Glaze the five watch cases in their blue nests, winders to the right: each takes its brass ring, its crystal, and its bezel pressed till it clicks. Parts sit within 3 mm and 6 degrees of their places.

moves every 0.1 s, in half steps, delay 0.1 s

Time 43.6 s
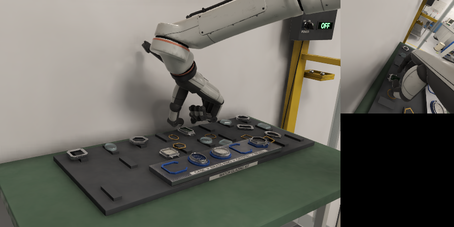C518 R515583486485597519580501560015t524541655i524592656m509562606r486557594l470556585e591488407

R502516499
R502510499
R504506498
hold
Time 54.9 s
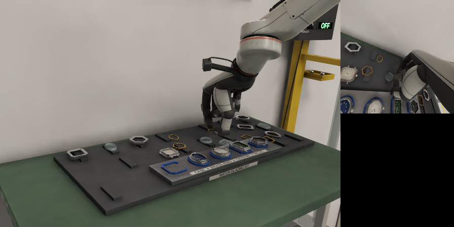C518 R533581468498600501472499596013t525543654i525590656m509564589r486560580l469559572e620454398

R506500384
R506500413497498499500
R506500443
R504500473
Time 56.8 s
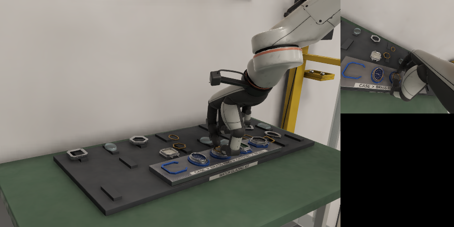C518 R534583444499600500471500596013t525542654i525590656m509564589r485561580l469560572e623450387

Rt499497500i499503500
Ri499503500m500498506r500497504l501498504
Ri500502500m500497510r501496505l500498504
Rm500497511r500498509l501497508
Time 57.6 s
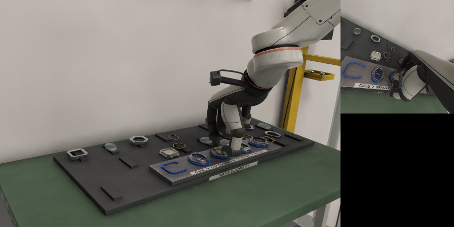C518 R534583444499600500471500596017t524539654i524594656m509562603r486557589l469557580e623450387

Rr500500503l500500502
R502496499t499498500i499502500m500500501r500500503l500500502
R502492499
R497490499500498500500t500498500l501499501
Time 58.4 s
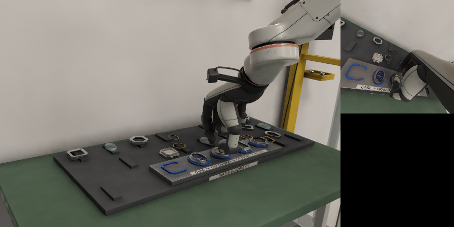C518 R530581444499600500466500594021t524537654i524596656m509562605r486557594l470556584e621450388

R391496508500464500500
R403496509501468502500
R429496506502476504500
R461498503500486504500
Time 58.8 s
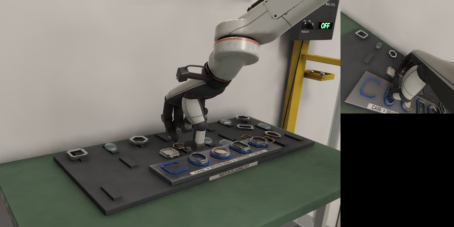C518 R508582446501600500445501583021t524537654i524596656m509562605r486557594l470556584e611458392

R485500501500494504500
hold
hold
hold
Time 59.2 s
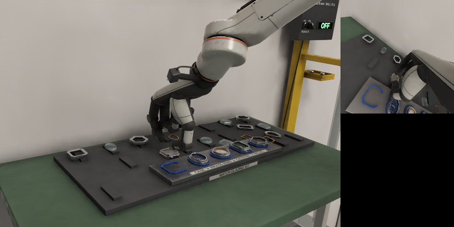C518 R503582446500600500440500580021t524537654i524596656m509562605r486557594l470556584e608460393

R502498499
hold
R502502499
R502510499
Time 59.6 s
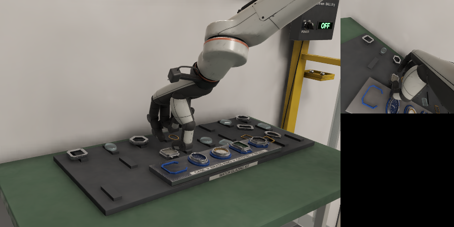C518 R503582446499600500440499580021t524537654i524596656m509562605r486557594l470556584e609460393

R502518499
R502518499
R504514498
R504510498
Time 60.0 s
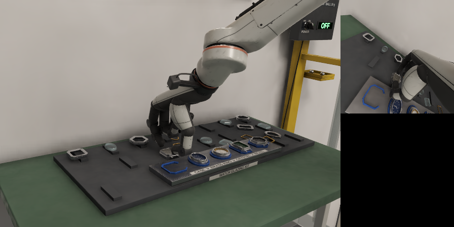C518 R503586446499600500440499580021t524537654i524596656m509562605r486557594l470556584e607461393

hold
hold
hold
Rt500506500i500495500
hold
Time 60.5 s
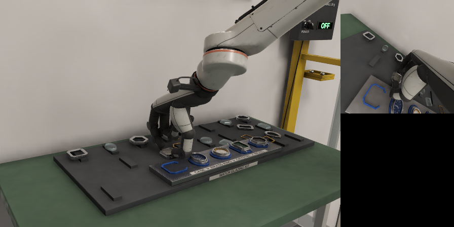C518 R503587446499600500440499580021t524537654i524596656m509562605r486557594l470556584e607462393

hold
Rt500497500i501495500
Ri500499500
Rt500503498i501494497m500500498r500500498l500500499
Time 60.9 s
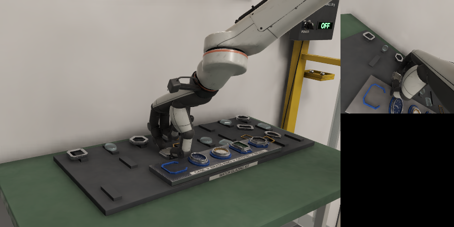C518 R503587446499600500440499580014t524540654i525590657m509562605r486557594l470556584e607462393

Rt501508498i501492497m500500496r500500496l501500496
Rt501509498i501491497m500500495r500500496
Rt501510498m500500495r500500496l501501496
Rt501511497i502490496m500500495r500500496l500501497
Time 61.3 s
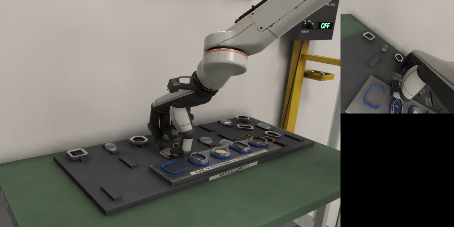C518 R503587446499600500440499580014t524540654i525589657m509562601r486557590l470556581e607462393

Rt501512496i502489495m500500496r500501496l500501497
Ri502488495m500501496r500501497l500501497
hold
Rt501513495i502487494m500501498r500502498l500501498
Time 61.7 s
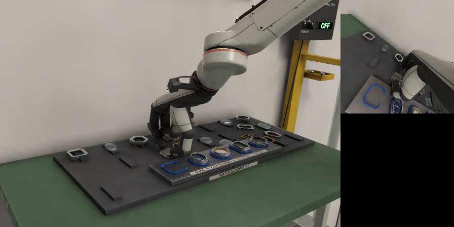C518 R503587446499600500440499580014t524540655i525590657m509562595r486558586l470557577e607462393

hold
R502494499t501515495i502486494m500500498r499502498
R502482499t501515494i503485493r499501498l501500499
R502468487
R505456468t501516493i503484492m500500499r500500498l500500499
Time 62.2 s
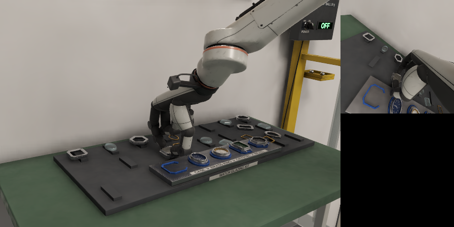C518 R503585446499600500440499580014t524541655i525589657m509563593r485560583l469558575e607461393

R509462441
R511478415t502518493i503483492m500501498r500501498l500501499
R512494408
R510500422t501519492i503482491r500501498l501501499
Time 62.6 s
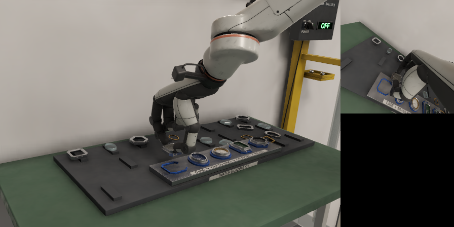C518 R504579432499600500440499580015t524541655i525589657m509563591r486560581l469559574e612456387

R508504451
R506508477
R503508494m500500499l500500499
hold
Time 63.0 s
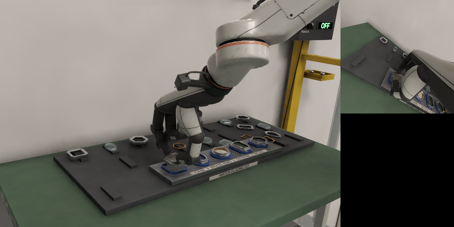C518 R506580423499600501440499580015t524541655i525589657m509564591r486561580l469559573e613454382

hold
hold
R502502499
R501508502
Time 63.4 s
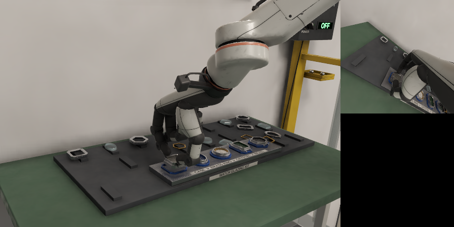C518 R505580423499600500440499580015t524541655i525589657m509564590r486561580l469559572e613455383

R501512502
R502510499
R502510499
R502512499500502500500
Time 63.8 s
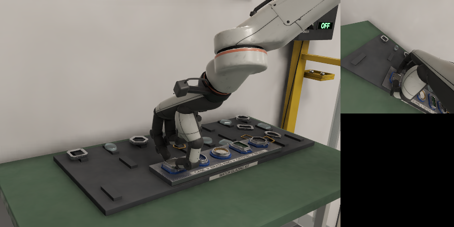C518 R505583423499600500440499580015t524541655i525590657m509564590r486561580l469559572e611456383

R504508498
R504504498500500500500
hold
hold
R504496498
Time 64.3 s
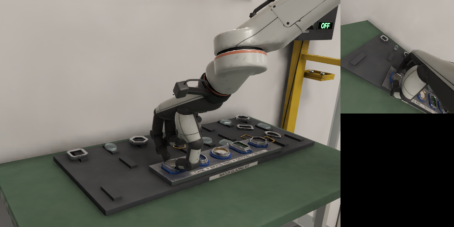C518 R505583423499600500440499580015t523541655i525590657m509564590r486561580l469559572e611456383

R504490498
hold
R503494501
R503500501
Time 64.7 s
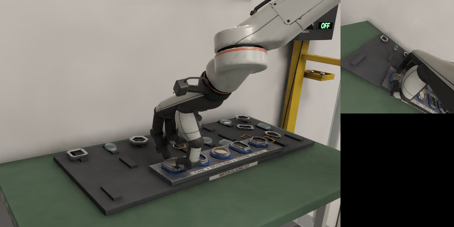C518 R505582423499600500440499580015t524541655i525589657m509564590r486561580l469559572e612455383

R503506501
R502510499
R503510501
hold
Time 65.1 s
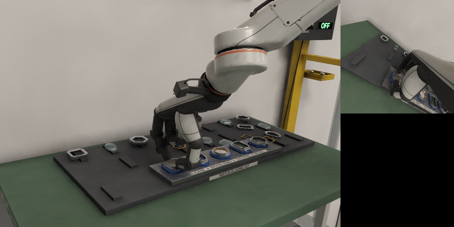C518 R505583423499600500440499580015t524541655i525590657m509564590r486561580l469559572e611456383

R504502500
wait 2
Rt501510497i502490496
Rt500501500i500499500
Rt500499500i500501500
Rt500498500i500502500
Rt500497500i500503500
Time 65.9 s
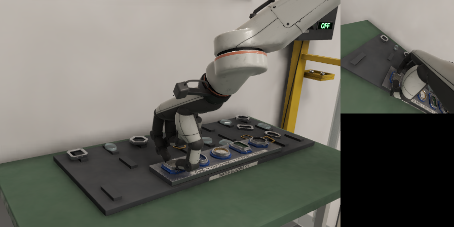C518 R505584423499600500440499580015t524540655i525590657m509564590r486561580l469559572e611456383

R502498499t499496500i499503500
Rt500496500i499507500m500499506r500499502l501498504
Rt500499499m500498510r500497509
Ri500503499m500498511l501497508
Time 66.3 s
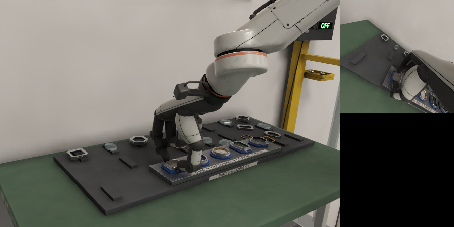C518 R505584423499600500440499580021t523537655i524594657m509563591r486560580l469559573e611456383

Rm500500508r500499504l500499505
Rm500500506r500500503l500500505
Rr500500503l501500502
Rl501500502
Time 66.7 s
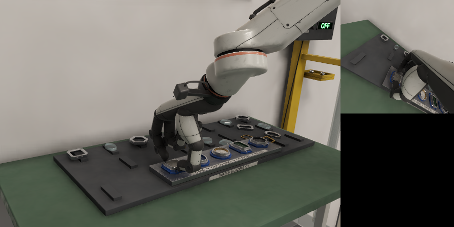C518 R505584423499600500440499580021t524537654i524597656m509562603r486558588l469556580e611456383

Rr500500503l501500502
Rr500500503l500500502
R503494501l500499502
R503486501t501505499i501496499m500500499r500499500l501499500
R514482513500508500500t500502500i500498500m500500501r500500501l501499501
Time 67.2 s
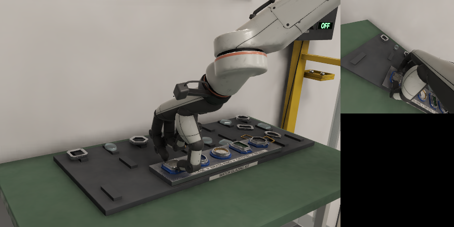C518 R505584423499600500440499580021t524537654i524597656m509562605r486558593l469556584e611456383

R533488532500522500500t500503499i500497499m499500500r499500500l501500500
R557496560500540500500t501508498i501492497m500500497r500501497l500501497
R577498586500556500500t500499500i500499500m500500501r500500501l500501500
R590500601500566500500t501503499i501495499m500500499r500500499l500500499
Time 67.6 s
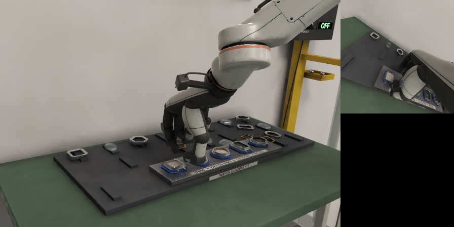C518 R512581430499600500454499589014t524541653i525593655m509562604r486557593l470556584e613454384

R595500606499570498500t499496502i499503502m500500503r500500502l500500502
R598500607501572497500t500498502r500500501l500499501
R597500605503570496500
R598500607501570497500
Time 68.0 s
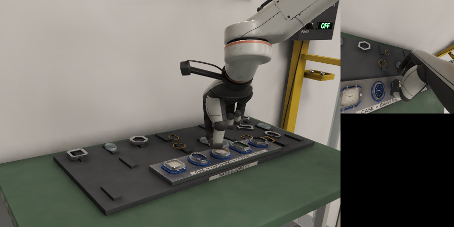C518 R531581453498600499503501600014t524541654i524592656m509561605r486557593l469556584e615455390

R596498608501570497500
R591502599501566497500
R579506585501558497500
R557510560503542496500
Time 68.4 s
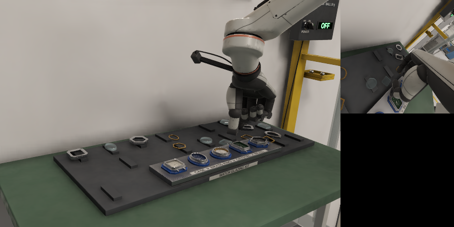C518 R551582475498600499552502586016t524540655i524593656m509561606r486557594l469555585e614458401

R530514531503522496500
R513514511503508496500
R504506503501502497500
hold
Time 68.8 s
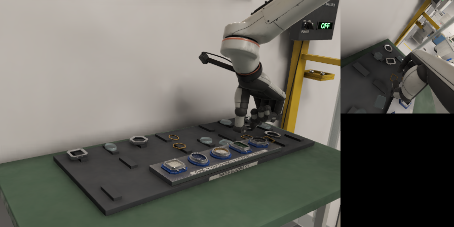C518 R559585484499600500568501573016t524540655i524593656m509561606r486557594l469555585e613463407

hold
hold
R504508498
R504516498
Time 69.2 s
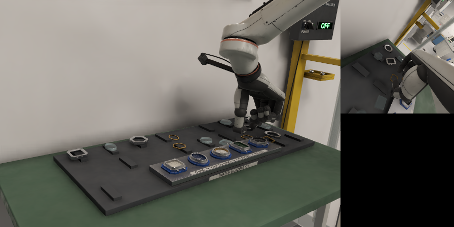C518 R559585484500600500568500573016t524540655i524593656m509561606r486557594l469555585e612463407

R502520499
R502516499
R502512499
R502508499
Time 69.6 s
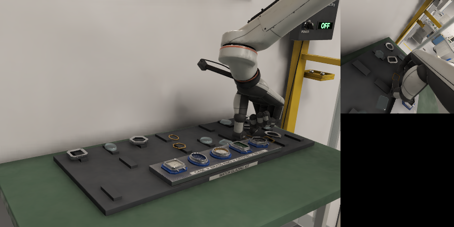C518 R559589484500600500568500573016t524540655i524593656m509561606r486557594l469555585e611465408

R502502499
Ri500501501
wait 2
Rt500506500i500496501
hold
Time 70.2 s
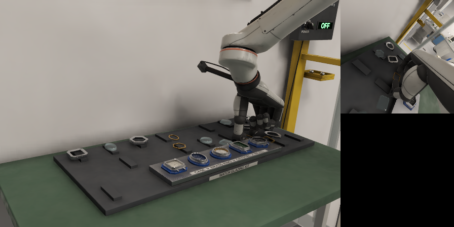C518 R559590484500600500568500573016t524540655i524593656m509561606r486557594l469555585e610465408

hold
Ri501495500
Rt500501500i501495500
Rt500497500i500499500
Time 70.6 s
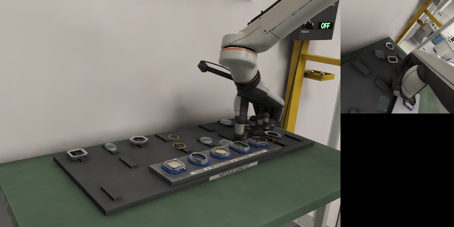C518 R560589485500600501568500573009t524545655i525590657m509561606r486557594l469555585e611465408

Rt500500498i500498499m500500498r500500499l501501499
Rt501503498i501496498m500500496r500500496l501501497
Rt501506498i501493498m500499495l501501496
Rm500500495r500500496l501501496
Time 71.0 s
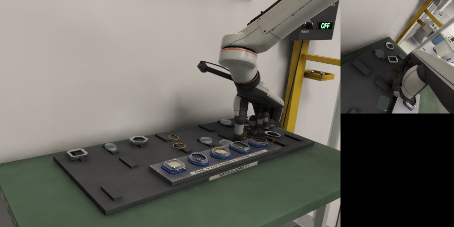C518 R559590484500600500568500573010t525544654i525589656m509561603r486557591l470556583e610465408

Rm500500495r500500496l501501496
Rm500500495r500500496
Rm500500496r500501496l500501497
Rm500500496r500501496l500501497
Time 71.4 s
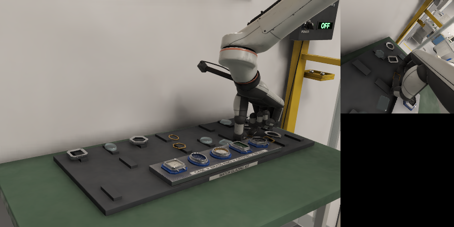C518 R559590484500600500568500573009t525544655i525589656m509561597r486557587l470557578e611465408

Rm500500496r500501496l500501497
R503494496m500500496r499501496l500501497
R500480496
R491466487500492500500m500502498r499502498l500501498
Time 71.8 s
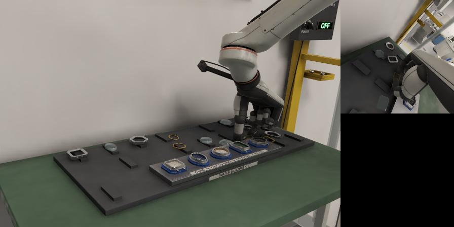C518 R559589484500600500568500573010t525544655i525589657m509561592r486558582l469559574e611465408

R476456468501480502500
R456460444501464502500
R435476421500450500500m500501499r500502498l500500499
R421494406499440498500
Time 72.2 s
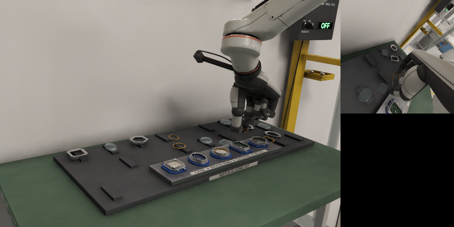C518 R552581476499600501553500585010t525544655i525588657m509563590r485560580l469559573e614459402

R415500400500436500500
R418498401499436503500
R418496401499436503500
R415496400499434503500
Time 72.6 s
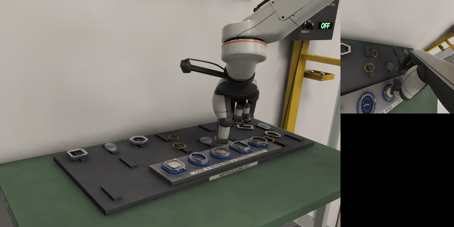C518 R534581455500600501508499600011t525544655i525588657m509564589r486561579l468559572e614456392

R415498400499434503500
R417498404496436502500
R422498408496440502500
R434496424497450504500
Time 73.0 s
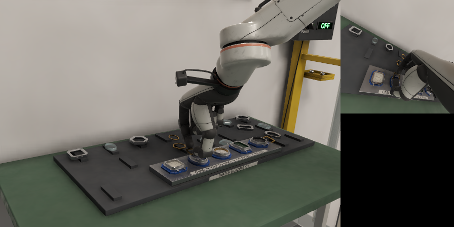C518 R515581433501600501461500592011t525544655i525588657m509564589r486561579l468559572e614454385

R457498448497464504500
R476498472497480504500
hold
R500496500
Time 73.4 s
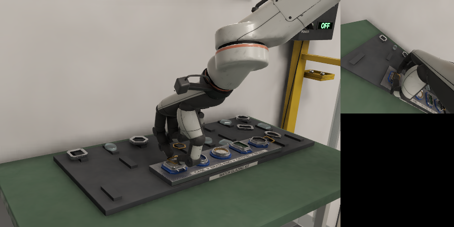C518 R506581423500600501441499580011t525544655i525588657m509564589r486561579l468559572e612455383

hold
hold
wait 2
R501500502
hold
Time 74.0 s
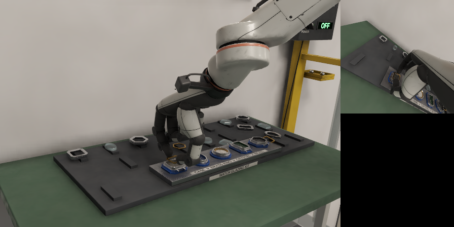C518 R506581423499600500441500581011t525544655i525588657m509564589r486561579l468559572e613455383

hold
hold
R503500501
R503504501
R503508501
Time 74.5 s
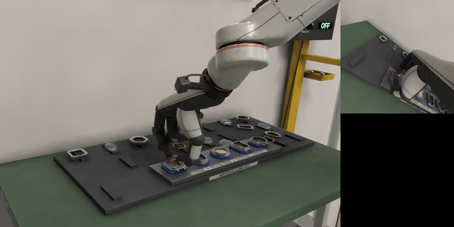C518 R506581423499600500441500581011t525544655i525588657m509564589r486561579l468559572e612455383

R502506499
hold
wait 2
Rt500503499i501497499
Rt501500500i500499500
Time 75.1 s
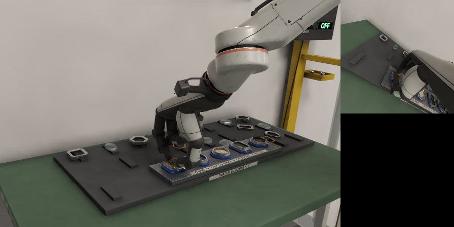C518 R506583423499600500441500581011t525544655i525588657m509564589r486561579l468559572e612455383

Rt500499500i500501500
Rt500498500i500502500
Rt500497500i500503500
Rt499497500i499504500m500499506r500499502l500499502
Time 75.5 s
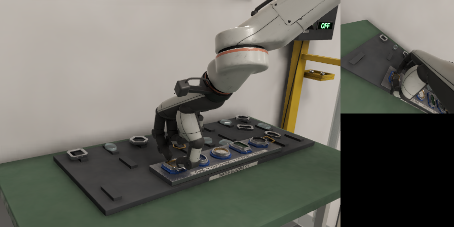C518 R506583423499600500441500581012t525543655i525589657m509564589r486561579l468559572e612455383

Rm500498510r500497509l501497508
Rm500497511r500498506l501498505
Rm500500508r500498509l501498508
Rm500500506r500499507l501499506
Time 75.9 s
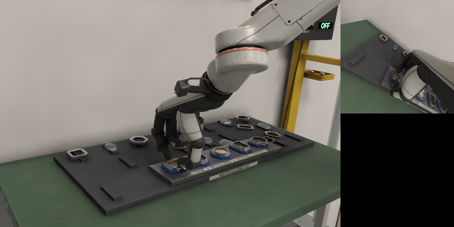C518 R506583423499600500441500581016t524540655i524593657m509561599r486559586l469557578e612455383

Rr500499507
Rr500500503
Rm500500501r500500501l501500501
hold
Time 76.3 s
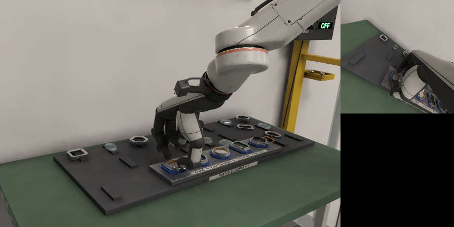C518 R506583423499600500441500581016t524540655i524593657m509561605r486558593l470556584e612455383

hold
R502494499t500499500i500501500
R503490501
R504492512
R506496528
R508498562500504500500
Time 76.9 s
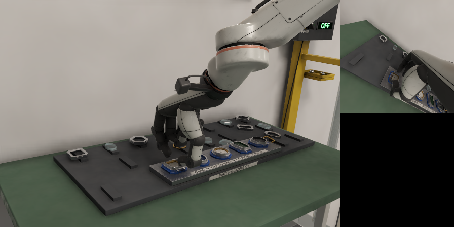C518 R506582424499600500441499581017t524539655i524594657m509561605r486558593l470556584e612455383

R510498590500506500500
R514498611500508500500
R516498614501508502500
R512498595501506502500
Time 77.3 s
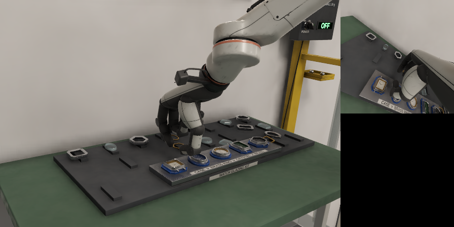C518 R508582442500600500444500583017t524539655i524594657m509561605r486558593l470556584e611457390

R509502568501504502500
R504502537
R503504514503502501500
hold
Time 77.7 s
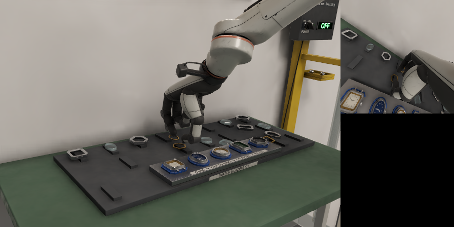C518 R510582458499600499446500584017t524539655i524594657m509561605r486558593l470556584e611460397

hold
hold
hold
hold
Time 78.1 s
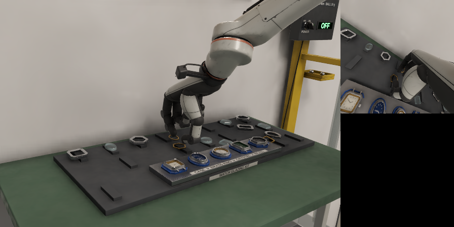C518 R510583458499600500447500585017t524539655i524594657m509561605r486558593l470556584e610460397

hold
R503498496
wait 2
R502496499
hold
R502502499
